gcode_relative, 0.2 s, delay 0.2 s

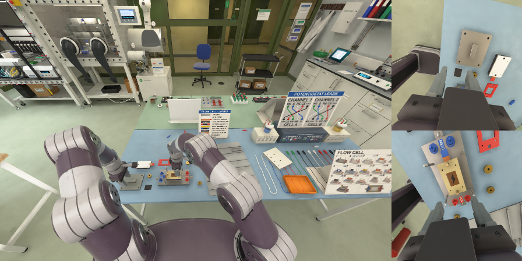R 453 100 123, 0 -1 -100, 99 -13 0, 64. L 372 393 153, 1 1 -100, 100 0 1, 44. Base. Camera 25 2 868, 72 -1 -69, -1 -100 0

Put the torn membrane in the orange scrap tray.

T1 G91 G1 X0.0 Y7.0 Z-1.7 A0.1 B0.3 C1.2 S63.9
